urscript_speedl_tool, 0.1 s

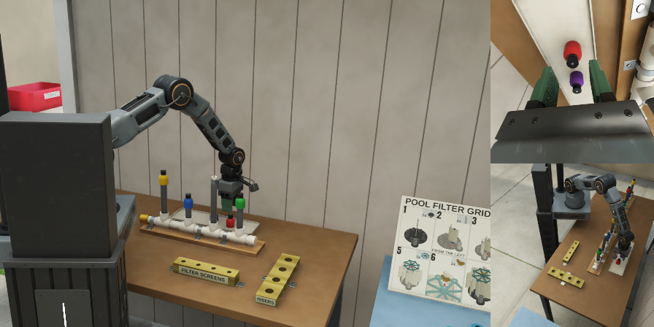R -32 687 1589, 0 100 0, -43 0 -90, 46. Base. Camera 774, 1 31 95, 100 -3 0

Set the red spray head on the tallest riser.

speedl(in_tool([-0.003, 0.008, 0.021, 0.00, 0.00, 0.00]), a=5)
rq_move(131)
set_base([0.000, 0.000, 0.00])
